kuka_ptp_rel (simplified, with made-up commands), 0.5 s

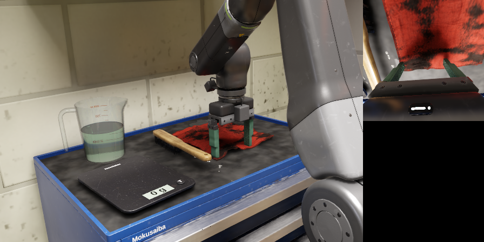R joints 5 31 92 0 57 -14, 509 -101 14, 1 0 -100, 17 -99 0, 104. Torso joints 458. Camera -206 386 343, 86 -42 -28, -45 -89 -6

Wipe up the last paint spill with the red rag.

PTP_REL {A1 2.24, A2 -4.47, A3 7.14, A4 0.01, A5 -2.66, A6 -2.26}
